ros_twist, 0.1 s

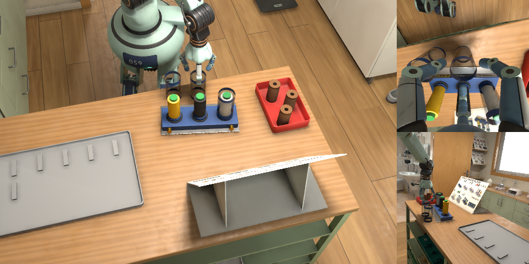R 269 266 126, 0 0 -100, 37 93 0, 71, tips 0 -43 147, 38 21 147, -37 22 147. Base. Camera 1308 361 1276, -56 -5 -83, -10 99 1

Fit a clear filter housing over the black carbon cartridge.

twist: {linear: {x: -0.003, y: -0.001, z: -0.075}, angular: {x: 0.00, y: 0.00, z: 0.00}}
gripper: {position: 0.070}
thumb: {thumb_x: 0.000, thumb_y: 0.000, thumb_z: 0.000}
index: {index_x: 0.000, index_y: 0.000, index_z: 0.000}
middle: {middle_x: 0.000, middle_y: 0.000, middle_z: 0.000}
cmd_vel: {linear: {x: 0.000, y: 0.000}, angular: {z: 0.00}}
